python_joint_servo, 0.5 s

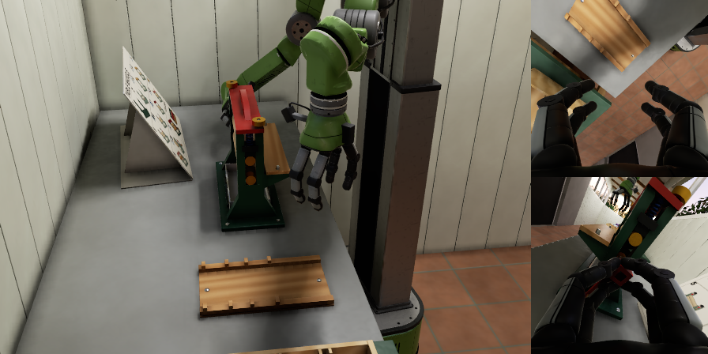R joints 24 -9 10 50 -147 130 59, 326 -43 114, 13 99 1, 82 -11 56, 0, tips 19 -4 144, 18 9 145, -18 7 145, -18 -5 145. L joints 61 -6 69 45 128 137 103, 302 590 257, 0 0 -100, -81 -58 0, 70, tips 19 43 146, 18 -43 146, -18 -43 146, -18 43 146. Torso joints 838. Base. Camera 602 1403 763, -20 -85 -49, -97 24 -1
right.servo_j([0.421, -0.150, 0.181, 0.869, -2.568, 2.265, 1.035])
right.gripper.move(0.000)
right.move_thumb(0.019, -0.004, 0.144)
right.move_index(0.018, 0.009, 0.145)
right.move_middle(-0.018, 0.007, 0.145)
right.move_ring(-0.018, -0.005, 0.145)
left.servo_j([1.058, -0.107, 1.197, 0.789, 2.237, 2.395, 1.796])
left.gripper.move(0.070)
left.move_thumb(0.019, 0.043, 0.146)
left.move_index(0.018, -0.043, 0.146)
left.move_middle(-0.018, -0.043, 0.146)
left.move_ring(-0.018, 0.043, 0.146)
torso.move(0.838)
base.move(0.000, 0.000, 0.000)

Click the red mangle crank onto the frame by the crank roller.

right.servo_j([0.379, -0.175, 0.193, 0.889, -2.498, 2.197, 1.097])
right.move_thumb(0.016, 0.017, 0.131)
right.move_index(0.022, -0.024, 0.123)
right.move_middle(-0.014, -0.027, 0.121)
right.move_ring(-0.014, 0.027, 0.123)
left.gripper.move(0.071)
left.move_index(0.018, -0.044, 0.146)
left.move_middle(-0.018, -0.044, 0.146)
